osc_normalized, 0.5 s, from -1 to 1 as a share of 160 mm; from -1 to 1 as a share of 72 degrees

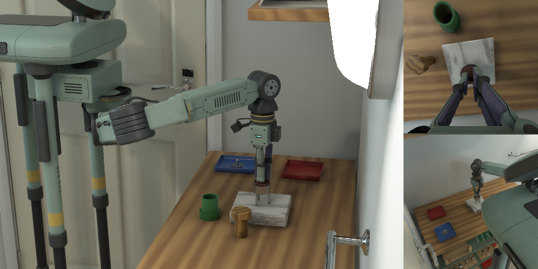R 685 -40 119, 0 0 -100, 5 100 0, 9. Base. Camera 1030 -1640 776, -29 90 -32, 95 30 -1

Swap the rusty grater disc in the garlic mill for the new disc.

[0.079, 0.423, 0.096, 0.000, 0.000, 0.000, 1.00, 0.000, 0.000, 0.000]
